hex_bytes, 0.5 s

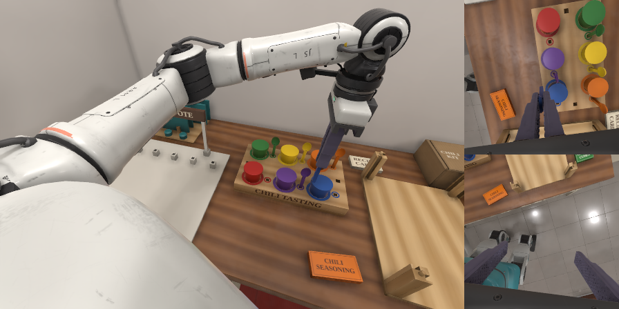R 339 141 -84, 0 100 0, 74 0 -68, 128. L 213 330 342, -1 100 0, 28 1 96, 8. Base. Head 43 42. Camera 527, 0 67 74, 100 0 0

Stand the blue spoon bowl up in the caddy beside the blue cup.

80080080080080080000043F9E0AB5800800800F5B800800800800800
